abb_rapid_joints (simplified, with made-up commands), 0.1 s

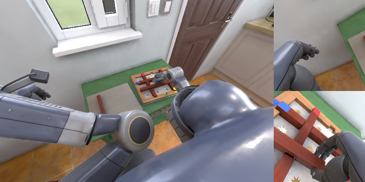R joints 104 42 -79 106 38 -71 4, 403 -470 813, 0 -6 -100, 96 -28 2, 18, tips 15 31 124, 23 64 125, 6 64 125, -10 42 56, -22 42 51. L joints -71 88 54 119 -79 -97 -42, 419 118 1061, 0 0 -100, -100 0 0, 96, tips 15 12 123, 21 -106 124, 4 -106 125, -13 -107 122, -28 -104 102. Torso joints 515. Base. Camera 93 -46 1370, 50 -36 -79, -58 -81 0
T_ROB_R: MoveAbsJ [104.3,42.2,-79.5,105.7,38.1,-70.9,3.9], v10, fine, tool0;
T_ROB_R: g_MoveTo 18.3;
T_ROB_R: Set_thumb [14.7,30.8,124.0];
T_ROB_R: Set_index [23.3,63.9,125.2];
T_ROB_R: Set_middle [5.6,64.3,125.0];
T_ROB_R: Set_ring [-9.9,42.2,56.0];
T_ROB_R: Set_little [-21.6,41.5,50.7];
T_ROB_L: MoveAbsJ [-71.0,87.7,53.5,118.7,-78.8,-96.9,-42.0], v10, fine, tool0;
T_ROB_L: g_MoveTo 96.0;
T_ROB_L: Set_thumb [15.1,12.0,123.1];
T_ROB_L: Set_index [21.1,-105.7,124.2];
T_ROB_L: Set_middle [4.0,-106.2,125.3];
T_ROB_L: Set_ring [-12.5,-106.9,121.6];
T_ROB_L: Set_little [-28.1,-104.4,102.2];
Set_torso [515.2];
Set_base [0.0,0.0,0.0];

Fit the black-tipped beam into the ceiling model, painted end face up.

T_ROB_R: MoveAbsJ [104.8,41.5,-80.1,105.2,37.5,-70.1,3.4], v40, fine, tool0;
T_ROB_R: g_MoveTo 3.8;
T_ROB_R: Set_thumb [17.2,47.1,119.2];
T_ROB_R: Set_index [22.1,55.0,122.5];
T_ROB_R: Set_middle [5.4,57.0,121.9];
T_ROB_R: Set_ring [-10.4,41.7,56.6];
T_ROB_R: Set_little [-21.3,41.5,50.6];
Set_base [-0.1,0.0,0.0];
